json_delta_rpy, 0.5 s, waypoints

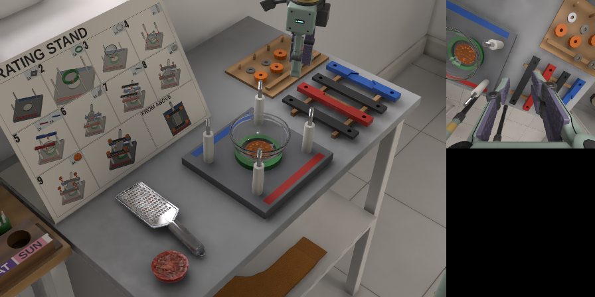R 606 106 154, 1 0 -100, 67 -74 0, 37. Base. Camera -204 772 882, 63 -38 -68, -51 -86 0

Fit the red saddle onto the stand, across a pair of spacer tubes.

{"arm": {"position": {"x": -9.5, "y": -91.9, "z": -85.4}, "rotation": {"roll": 0.0, "pitch": 0.1, "yaw": -25.4}}, "base": {"forward": -0.2, "left": 0.2, "turn_left": 0.0}}
